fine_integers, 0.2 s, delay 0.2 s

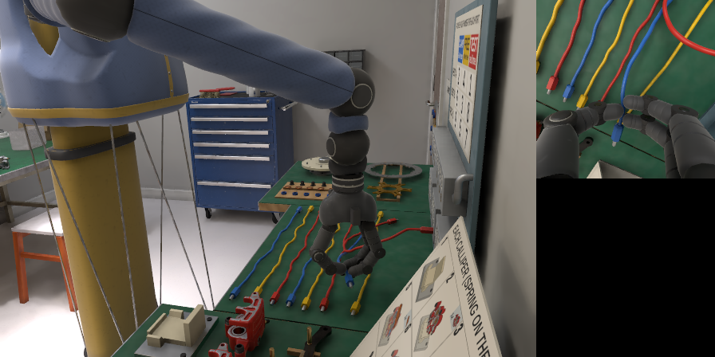R 833 -292 57, 0 0 -100, 82 57 0, 0, tips 0 -15 159, 15 6 161, -15 6 160. Base. Camera 1048 -1068 499, -42 86 -29, 90 43 -5
83346,-29204,5664,-14524,-27836,-52,0,0,-1463,15856,1517,589,16051,-1517,643,16010,0,0,0

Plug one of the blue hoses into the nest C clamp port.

85062,-26690,7014,-6756,-30715,-43,0,0,-1038,15609,1517,154,15822,-1517,284,15825,4,1,0
